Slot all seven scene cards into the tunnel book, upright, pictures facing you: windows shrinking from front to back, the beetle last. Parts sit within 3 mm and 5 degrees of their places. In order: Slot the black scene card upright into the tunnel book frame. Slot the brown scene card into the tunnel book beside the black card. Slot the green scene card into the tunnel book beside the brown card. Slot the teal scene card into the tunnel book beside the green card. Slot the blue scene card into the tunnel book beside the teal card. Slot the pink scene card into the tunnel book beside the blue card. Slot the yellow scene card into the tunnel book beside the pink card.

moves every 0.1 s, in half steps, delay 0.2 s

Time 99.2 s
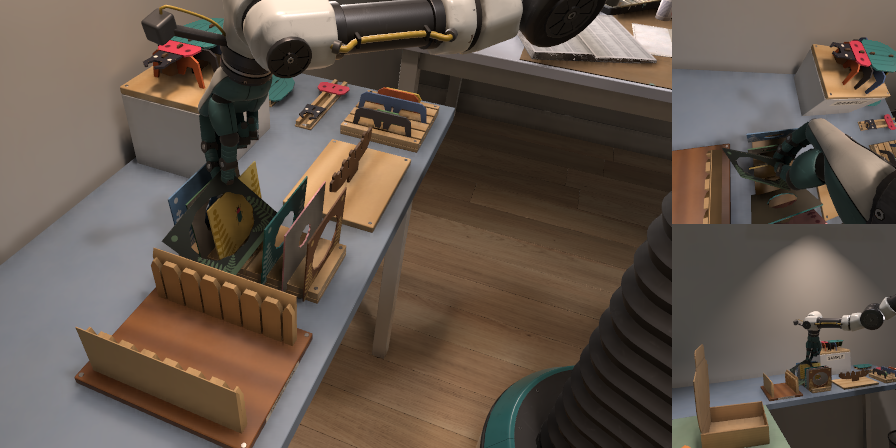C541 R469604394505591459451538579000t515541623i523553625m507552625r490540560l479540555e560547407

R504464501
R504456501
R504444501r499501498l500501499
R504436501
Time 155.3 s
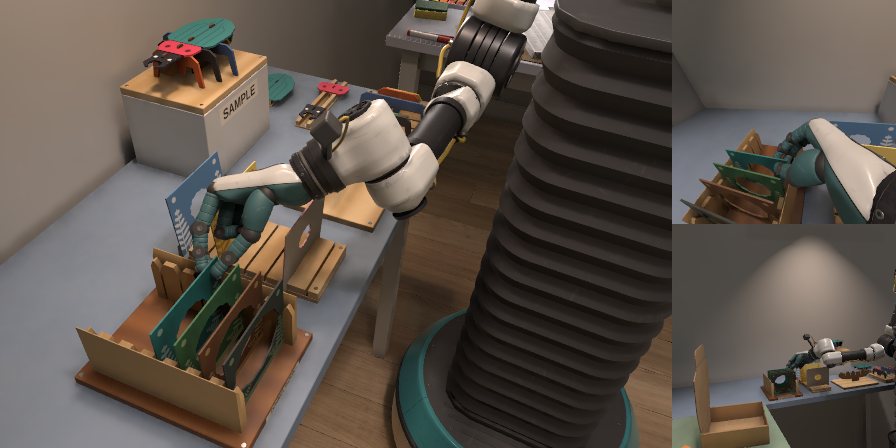C541 R470611360464569437409490541001t515539625i524556625m507555625r490542556l478542551e558584444

Rt499494499i500503500m500504500l500499503
Rt499494500r500499507l501498506
R504490499t499493501l500500503
R506480499r500500504l500500503
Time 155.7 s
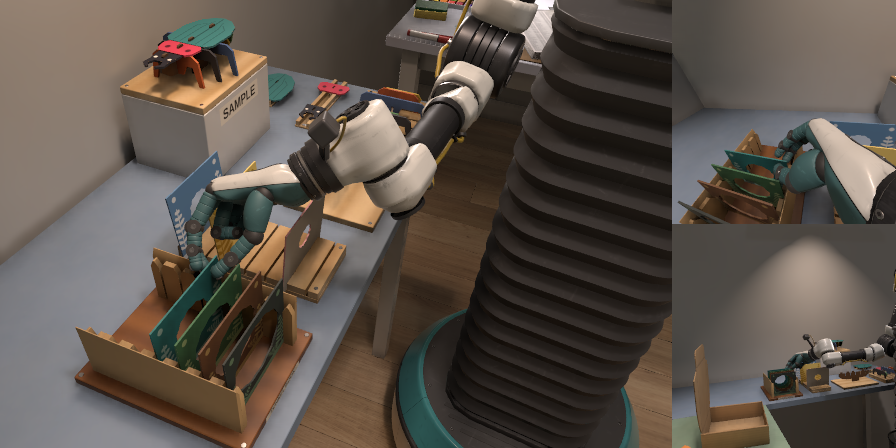C541 R469611360464569437409490541008t516537623i524560625m507560625r490540561l478540555e558584444

R506466499t500493501r500500502l500500502
R504454501t500495501r500500502
R498454512502500500500t500501500
R496466528t500503500l501500501
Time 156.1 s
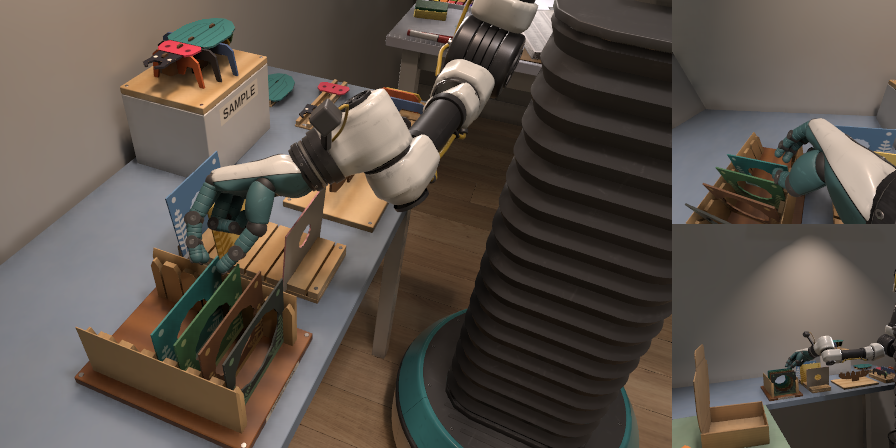C541 R470605360464569437409490541015t515530624i524560625m507560625r490540565l478540558e558584444

R493480552502500498500
R491486571502500496500t500502500l500499501
R489488585504500497500l500499501
R488492591504500499500
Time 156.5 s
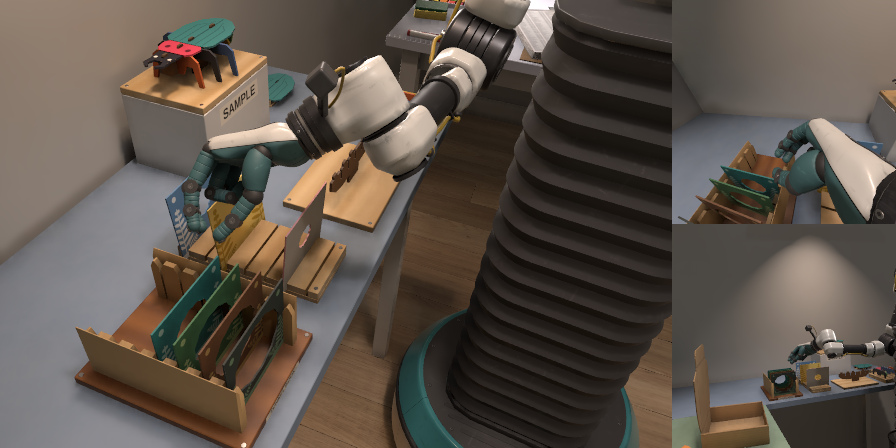C541 R468601370465570438409491541012t515533624i524560625m507560625r490540566l479540559e554584454

R488494593504500499500
R488496593504500497500
R488498593506500497500
R488502593506500497500
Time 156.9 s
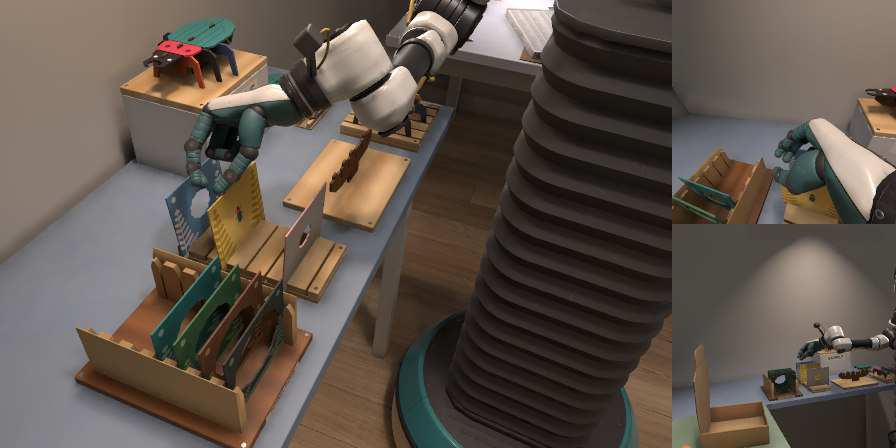C541 R466600387466572440409491540012t515533624i524560625m507560625r490540566l479539560e548579471

R489502587504500497500
R490502579504500497500
R493502558
R495502536
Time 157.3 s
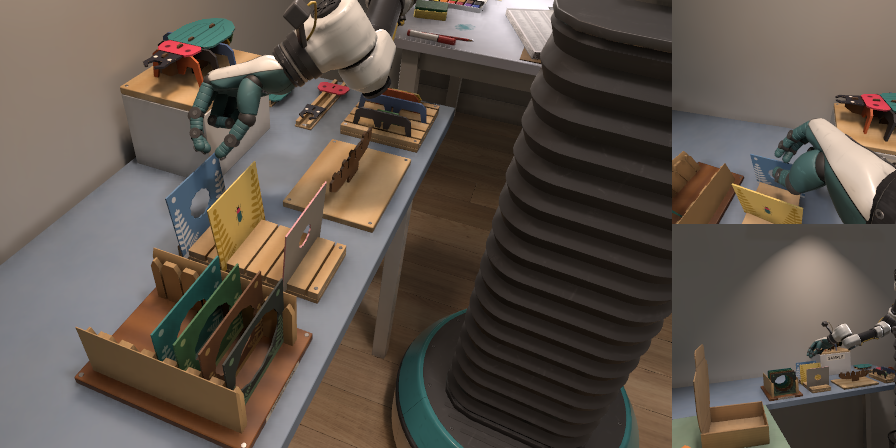C541 R463601409468575443409492540012t515533624i524560625m507560625r490540566l479539560e532555499

R498500516
hold
hold
hold
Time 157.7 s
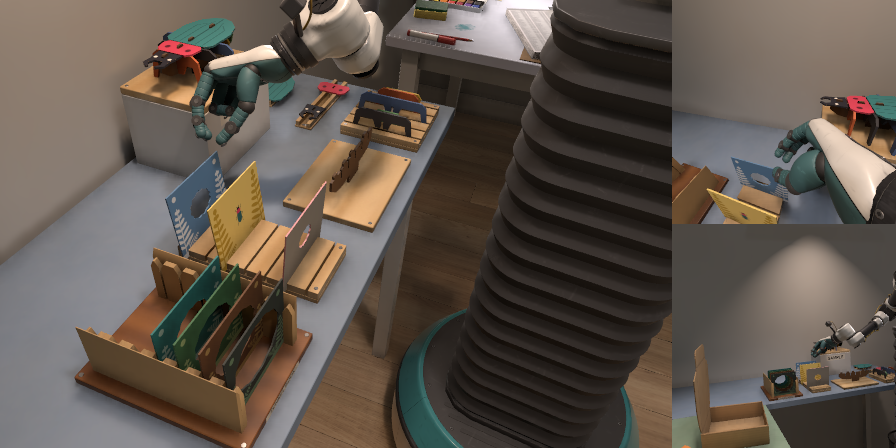C541 R462601414469576443409492540012t515533624i524560625m507560625r490540566l479539560e526544503

hold
hold
R499498496
hold
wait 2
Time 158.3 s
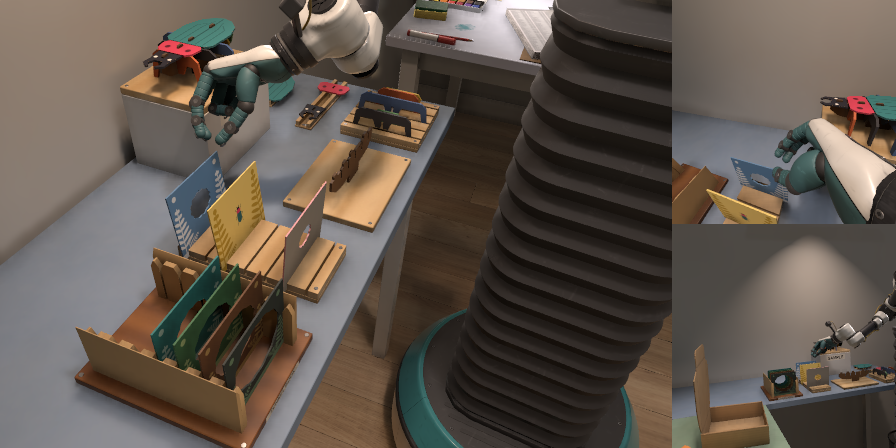C541 R462601414468576443409492540012t515533624i524560625m507560625r490540566l479539560e526545503

R499508496
R497518496
R497530496
R498536498
R500532498
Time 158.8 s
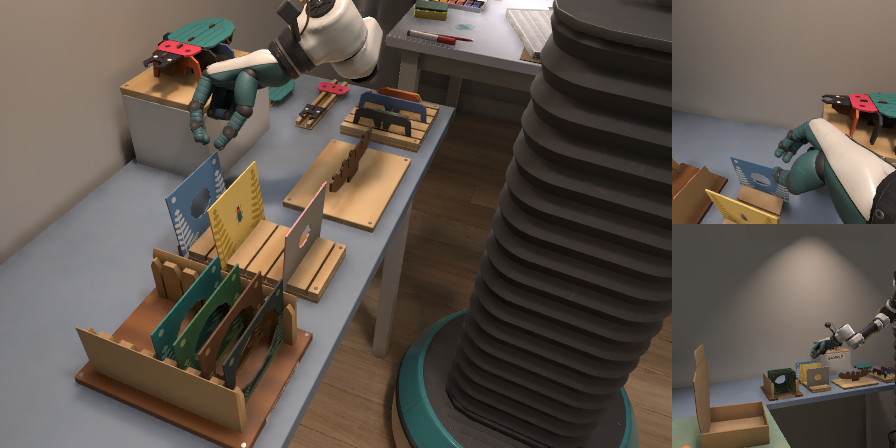C541 R461604414469576443409492540012t515533624i524560625m507560625r490540566l479539560e530552502

R500524498
R501512496
hold
R502498498
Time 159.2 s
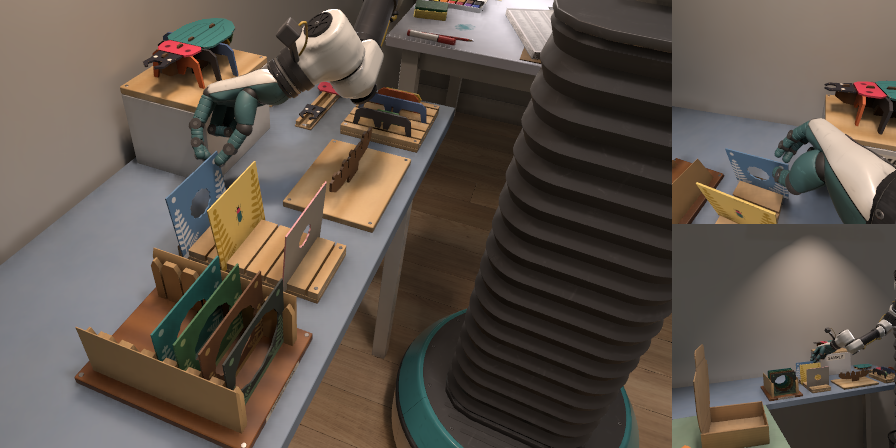C541 R461611413469576443409492540012t515533624i524560625m507560625r490540566l479539560e536558499

hold
hold
Rt500504500i500495500m500495500
hold
Rt500504500i500495500m500495500
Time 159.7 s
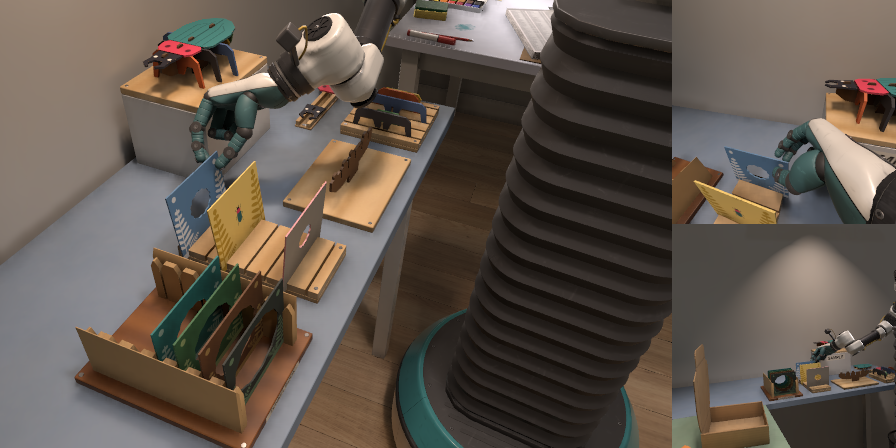C541 R461611413469576443409492540012t515533624i524560625m507560625r490540566l479539560e536558499

Rt500504500i500495500m500495500
Rt500504500i500495500m500495500
Rt500501500i500497500m500498500
Rt501506497i499497498m499499498r500500499l500500499
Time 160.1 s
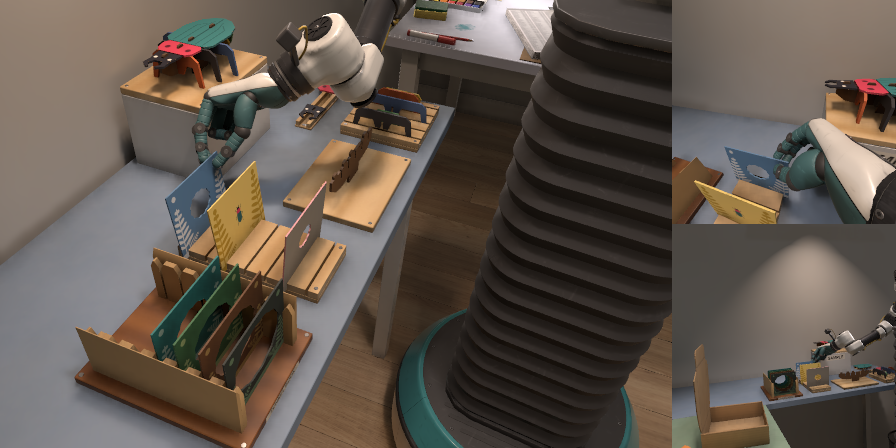C541 R461611413469576443409492540001t515538625i524554626m507553625r490540566l479539560e536558499

Rt501513495i498495497m499496497r500500497l501500497
Rt502517493i498493496m499494496
Ri498492497r500500497l501501497
R501490496r500500497l501500497
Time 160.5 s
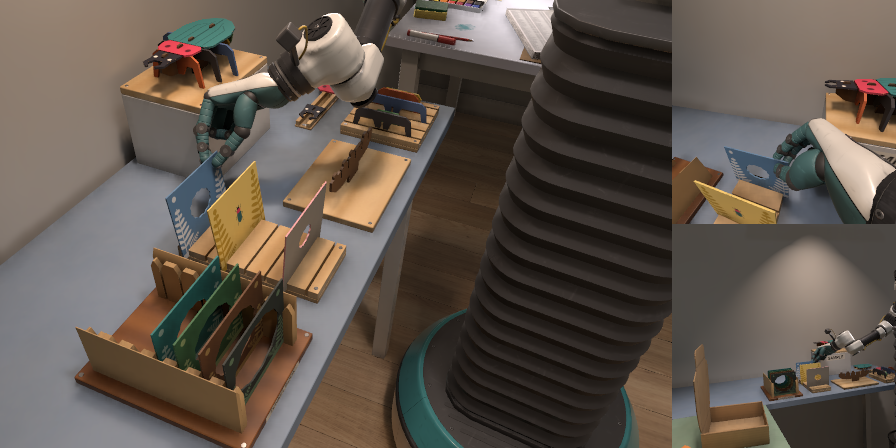C541 R461611413469576443409492540000t515539624i524553625m506552624r490540565l479539559e536558499

R501478494t501514495r500500497l500500498
R497458490r500500497l500500498
R492436481r500500497l500500498
R488418468
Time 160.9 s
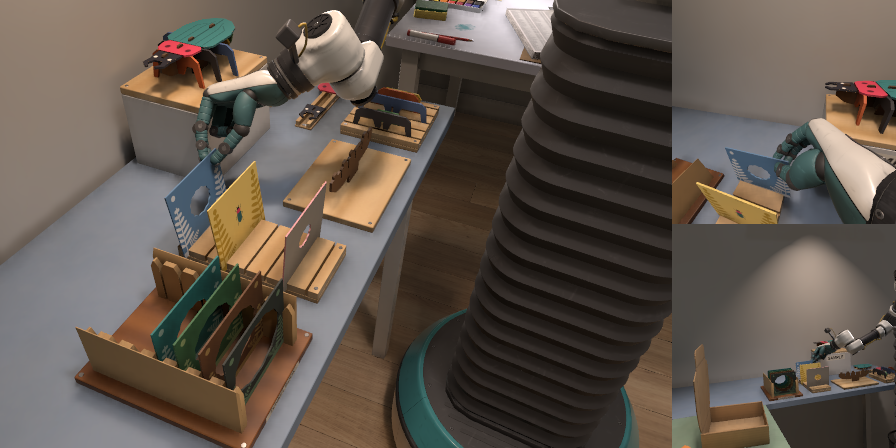C541 R461608413469576443409492540000t515540624i524553625m506552624r490540560l479539555e533555500

R485410458502500498500r500501498l500501498
R484410450
R483416443
R487430442r499501499l500501499
